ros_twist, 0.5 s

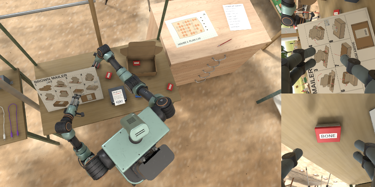R 733 -200 74, 32 21 -93, -54 84 0, 93, tips 0 -55 146, 12 55 147, -12 54 147. L 502 95 251, 54 -69 -49, -25 43 -87, 44, tips 0 31 145, 12 -30 147, -12 -30 146. Base. Camera -23 119 1601, 20 -25 -95, -66 -75 6

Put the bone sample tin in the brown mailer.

right_twist: {linear: {x: 0.000, y: 0.000, z: -0.078}, angular: {x: 0.00, y: 0.00, z: 0.00}}
right_gripper: {position: 0.059}
right_thumb: {thumb_x: 0.000, thumb_y: 0.016, thumb_z: 0.000}
right_index: {index_x: 0.000, index_y: -0.032, index_z: 0.000}
right_middle: {middle_x: 0.000, middle_y: -0.029, middle_z: 0.000}
left_twist: {linear: {x: 0.000, y: 0.000, z: 0.000}, angular: {x: 0.00, y: 0.00, z: 0.00}}
left_gripper: {position: 0.044}
left_thumb: {thumb_x: 0.000, thumb_y: 0.000, thumb_z: 0.000}
left_index: {index_x: 0.000, index_y: 0.000, index_z: 0.000}
left_middle: {middle_x: 0.000, middle_y: 0.000, middle_z: 0.000}
cmd_vel: {linear: {x: 0.000, y: 0.000}, angular: {z: 0.000}}
